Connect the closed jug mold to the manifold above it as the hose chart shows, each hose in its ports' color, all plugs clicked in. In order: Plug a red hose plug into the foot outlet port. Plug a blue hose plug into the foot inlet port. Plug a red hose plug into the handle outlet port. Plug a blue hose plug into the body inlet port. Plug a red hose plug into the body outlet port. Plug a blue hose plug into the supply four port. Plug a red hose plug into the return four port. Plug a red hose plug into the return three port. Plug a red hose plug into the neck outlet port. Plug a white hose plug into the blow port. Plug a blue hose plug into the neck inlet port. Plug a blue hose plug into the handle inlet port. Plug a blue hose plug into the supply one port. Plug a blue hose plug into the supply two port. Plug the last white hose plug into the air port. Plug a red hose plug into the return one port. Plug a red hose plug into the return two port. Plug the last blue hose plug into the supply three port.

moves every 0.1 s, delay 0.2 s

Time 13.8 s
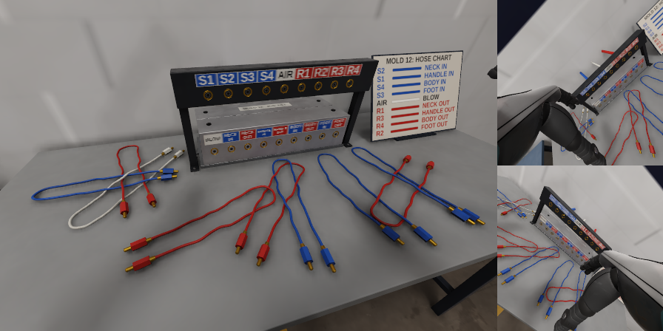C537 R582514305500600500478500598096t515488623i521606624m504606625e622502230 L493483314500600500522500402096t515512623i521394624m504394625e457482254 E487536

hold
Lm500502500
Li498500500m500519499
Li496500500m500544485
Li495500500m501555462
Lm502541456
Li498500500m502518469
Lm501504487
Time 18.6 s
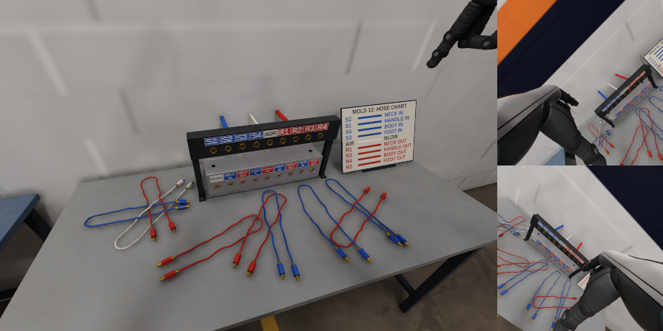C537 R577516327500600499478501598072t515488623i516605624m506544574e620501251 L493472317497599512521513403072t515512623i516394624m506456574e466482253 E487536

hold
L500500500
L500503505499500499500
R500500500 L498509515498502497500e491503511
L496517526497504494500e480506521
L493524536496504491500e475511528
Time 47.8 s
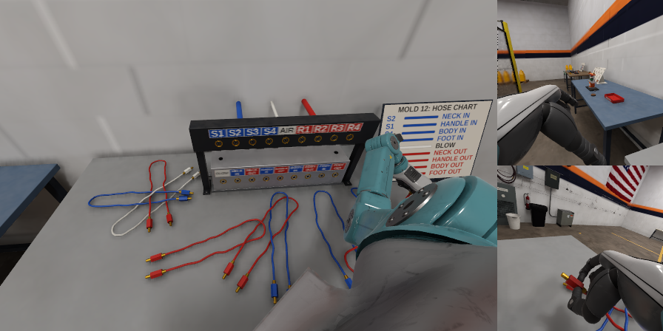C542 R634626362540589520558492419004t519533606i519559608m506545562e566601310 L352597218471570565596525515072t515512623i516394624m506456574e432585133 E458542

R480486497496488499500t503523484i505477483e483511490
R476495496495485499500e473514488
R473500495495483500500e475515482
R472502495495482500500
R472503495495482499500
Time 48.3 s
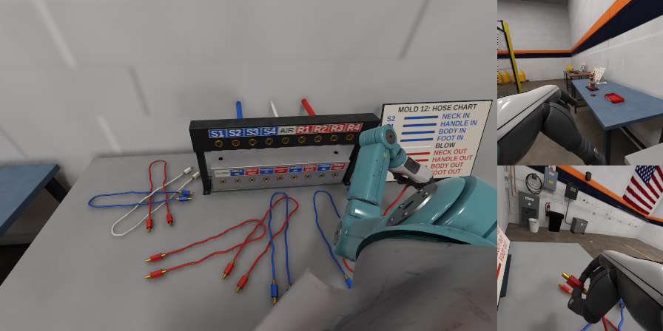C542 R622621360535591523577486438004t519533606i518559608m506546562e557608304 L352597218471570565596525515072t515512623i516394624m506456574e432585133 E458542

R472504495495482499500
R471504495495482500500
R471503495495482500500e500509473
R471503495495482500500e504507473
R472504495495482500500
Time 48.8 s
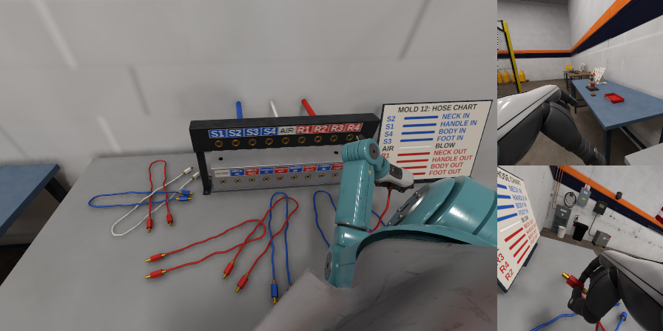C542 R607623358528592525592481465004t519533607i518559608m506546562e552614290 L352597218471570565596525515072t515512623i516394624m506456574e432585133 E458542

R472504496495482500500
R473506498495483500500
R476509502496485500500
R480514509497488500500t502522484i505478484
R485519515497491500500t501519487i504481487m500500499
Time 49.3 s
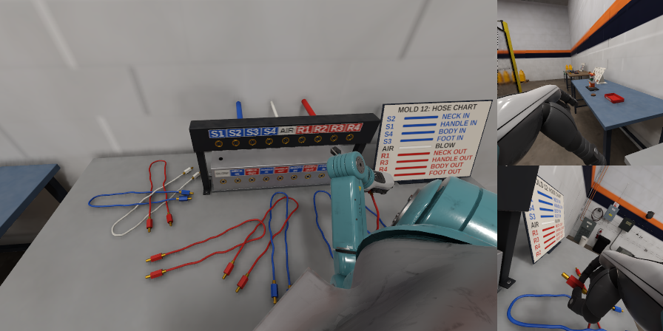C542 R593626357521595525598479497004t519533607i518559608m506546562e551616279 L352597218471570565596525515072t515512623i516394624m506456574e432585133 E458542

R489523523498495501500t500515490i503484490m500500498e501499509
R492525528500497501500t500511493i502487493e510497515
R496526529t500513492i502485491m501500500e517495518
R498523526500500500500t501516490i503483489m500500501e512495519
R499517522t502519488i504481487
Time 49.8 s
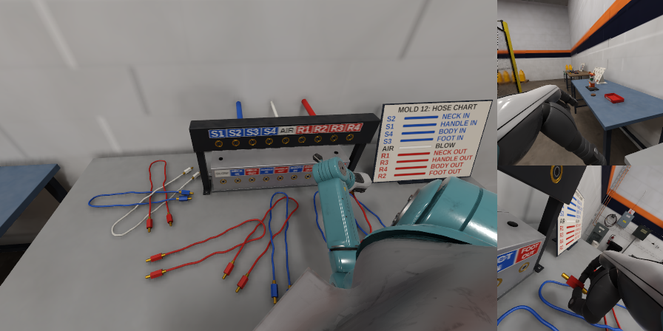C542 R587640370518595524598479507004t518533606i520560609m507546561e554615284 L352597218471570565596525515072t515512623i516394624m506456574e432585133 E458542

R498511516t502521486i502479484m500500501
R499506510t502523484i503477482
R500503505t503522485i505478483
R500501502t502519488i504481487
Rt501515491i503484490m500500498
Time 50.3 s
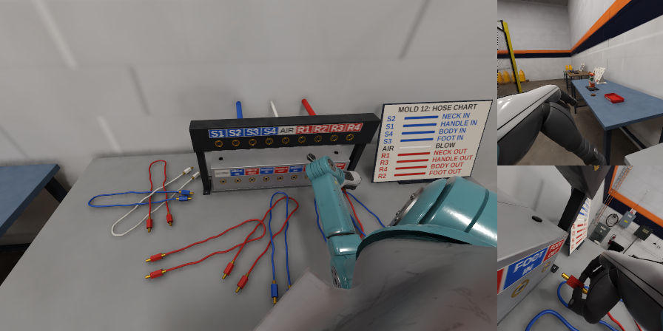C542 R587644376518595524598479507004t518534606i518560608m507546562e555613290 L352597218471570565596525515072t515512623i516394624m506456574e432585133 E458542

Rt501511494i503488493
Rt500510494m499500500
Ri501488493m500500501
hold
hold
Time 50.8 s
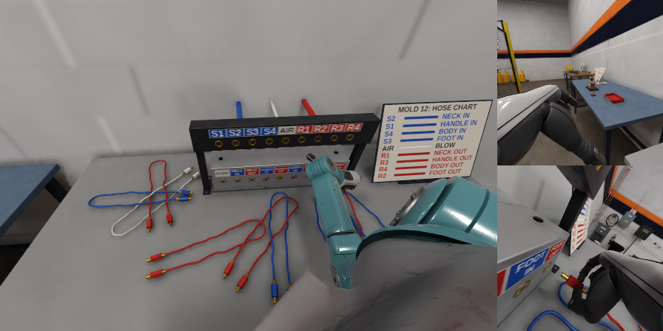C542 R586644376518595524598480507004t518533606i518560609m506546561e555613290 L352597218471570565596525515072t515512623i516394624m506456574e432585133 E458542

R500500501
R500501504499499500500
R500501509498499500500
R499501514497498500500
R498501514497498499500
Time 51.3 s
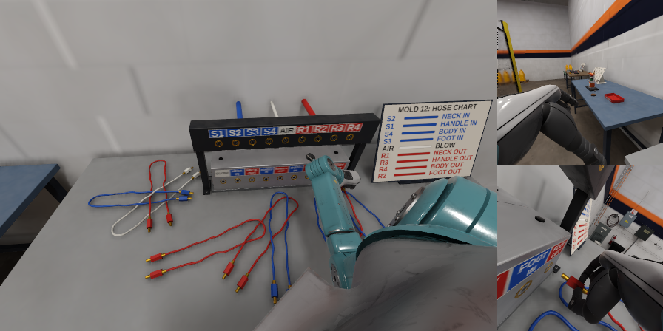C542 R587644378518596523598480508004t518533606i518560608m507546562e555613292 L352597218471570565596525515072t515512623i516394624m506456574e432585133 E458542

R499501510
R500500506
R500500503
R499500502
hold
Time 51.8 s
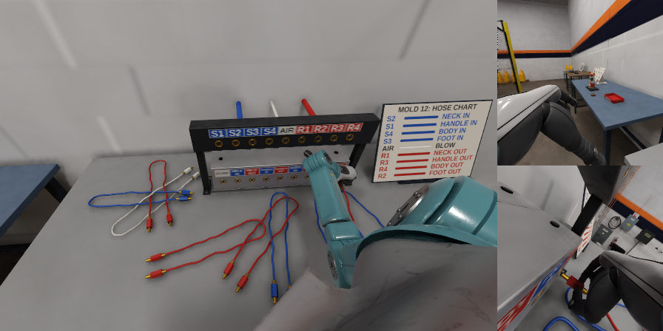C542 R586645383518596520597479511004t518533606i518560609m507546562e554611297 L352597218471570565596525515072t515512623i516394624m506456574e432585133 E458542

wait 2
R500499501
R500498502
R500499503
R500500503499500500500
R499499503
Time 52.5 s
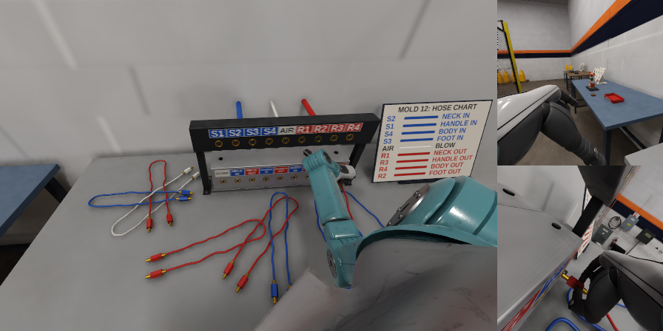C542 R586644384518596520597479510004t518533606i518560609m507546562e554611298 L352597218471570565596525515072t515512623i516394624m506456574e432585133 E458542

R499499503
R500500502
R501500502t502511494i503487492m500500501
R500500502t501510495i502488493
Rt502511494i503487492
